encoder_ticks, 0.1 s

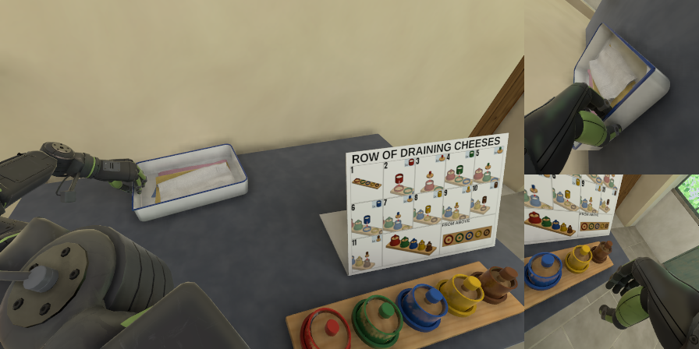R joints 93 56 -94 134 53 -80 83, 417 -168 159, 0 1 -100, 100 0 0, 28, tips 15 25 124, 21 68 125, 4 68 125, -12 69 122, -27 71 109. L joints 105 121 -120 66 137 -58 -106, 176 712 36, 20 19 -96, -89 45 -10, 0, tips 15 -37 124, 22 -50 125, 5 -50 124, -13 -50 122, -27 -51 109. Torso joints 401. Base. Head 45 42. Camera 79 62 577, 53 52 -67, 71 -71 0
3103,2684,974,3576,2650,1136,2990,28,15,25,124,21,68,125,4,68,125,-12,69,122,-27,71,109,3243,3426,685,2801,3612,1391,846,0,15,-37,124,22,-50,125,5,-50,124,-13,-50,122,-27,-51,109,401,0,0,2048,2559,2526

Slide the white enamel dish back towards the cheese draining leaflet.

3102,2684,974,3576,2650,1137,2989,29,15,25,124,21,68,125,4,68,125,-12,69,122,-27,71,109,3258,3406,672,2809,3613,1405,855,0,18,-64,112,20,-36,118,5,-45,121,-12,-44,120,-27,-50,108,401,0,0,2048,2557,2526
